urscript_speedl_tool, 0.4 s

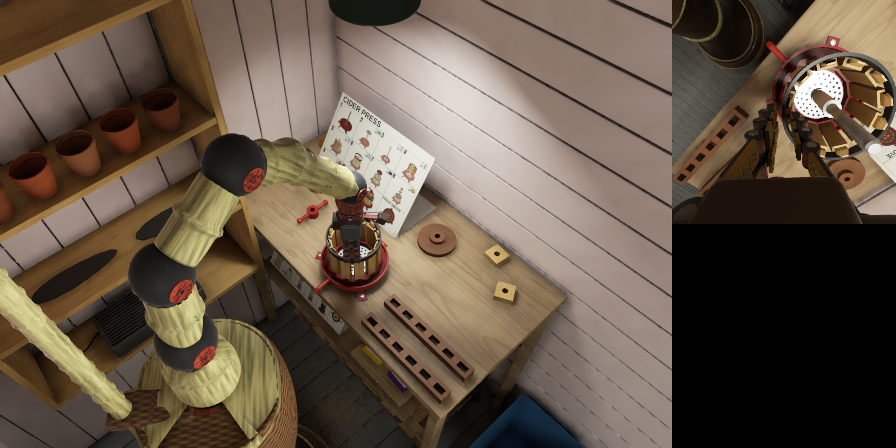R -17 1260 867, 0 100 0, 6 1 100, 17. Base. Camera 1442, -4 79 61, 100 5 0

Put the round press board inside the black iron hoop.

speedl(in_tool([0.002, -0.002, -0.227, 0.00, 0.00, 0.00]), a=5)
rq_move(222)
set_base([0.000, 0.000, 0.000])
